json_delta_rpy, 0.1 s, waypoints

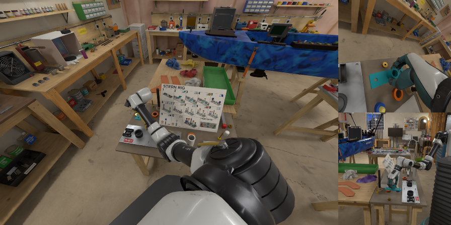R 616 -274 962, -1 -1 -100, 100 -7 -1, 23, tips 15 27 124, 24 66 125, 6 65 125, -10 43 56, -22 42 51. Base. Head -41 47. Camera 53 -56 1546, 51 -45 -73, -66 -75 0

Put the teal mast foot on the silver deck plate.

{"arm": {"position": {"x": 4.3, "y": -1.1, "z": -2.0}, "rotation": {"roll": 0.0, "pitch": 0.0, "yaw": 0.2}, "grip": 0.09, "thumb": {"thumb_x": 1.2, "thumb_y": 20.9, "thumb_z": -6.9}, "index": {"index_x": -1.5, "index_y": -9.8, "index_z": -3.0}, "middle": {"middle_x": -0.4, "middle_y": -11.8, "middle_z": -4.8}, "ring": {"ring_x": -0.2, "ring_y": -0.3, "ring_z": 0.0}, "little": {"little_x": 0.7, "little_y": -0.9, "little_z": 0.6}}, "base": {"forward": -14.8, "left": 3.9, "turn_left": 0.0}, "head": {"pan": 0.2, "tilt": 0.0}}
